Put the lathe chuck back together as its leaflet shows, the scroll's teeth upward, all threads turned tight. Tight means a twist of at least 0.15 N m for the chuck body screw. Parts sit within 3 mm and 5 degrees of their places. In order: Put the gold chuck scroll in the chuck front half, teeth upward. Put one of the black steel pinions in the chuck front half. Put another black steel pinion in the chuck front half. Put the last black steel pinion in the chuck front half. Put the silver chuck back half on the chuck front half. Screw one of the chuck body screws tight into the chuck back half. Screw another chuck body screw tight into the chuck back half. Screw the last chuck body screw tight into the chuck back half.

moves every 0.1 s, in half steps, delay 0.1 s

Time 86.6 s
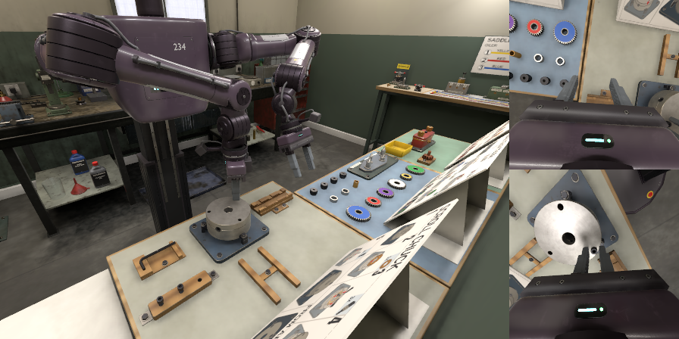C530 R489607396500600500485500599019e435509354 L542597413532588466427500432060e548510501

R498500501499474498500
R498500501500430500500
R497498499500402500500e508470512
R498498501500392500500
R497498502500390500500
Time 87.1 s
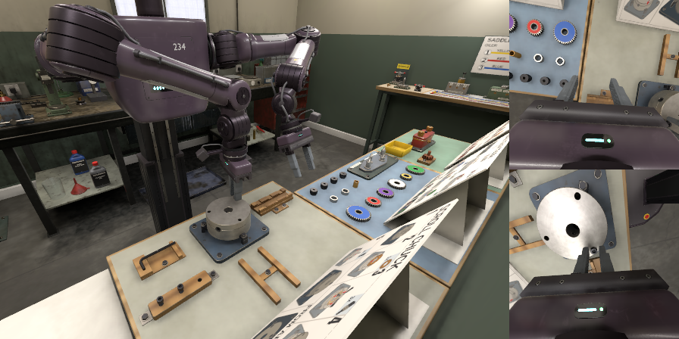C530 R489607396500600500443500582019e436505356 L542597413532588466427500432060e548510501

R497500499500390500500e508466516
R497498499500390500500
R498498501500390500500
R497498499500392500500e509470521
R496498501500392500500
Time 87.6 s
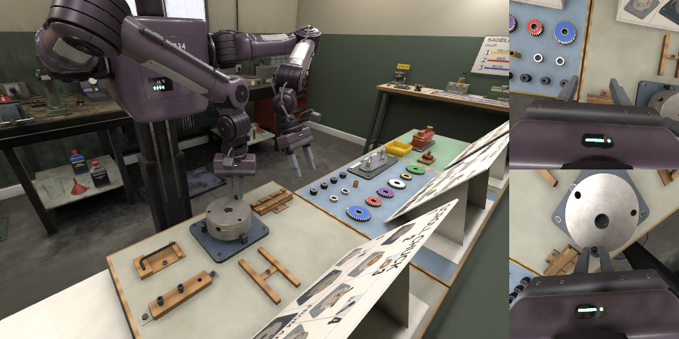C530 R489607396500600500402500481019e439494362 L542597413532588466427500432060e548510501

R497500499502392499500e508466526
R497500499502390499500
R497498499500390500500
R497498502500392500500e507488514
R497498502500392500500e503502501
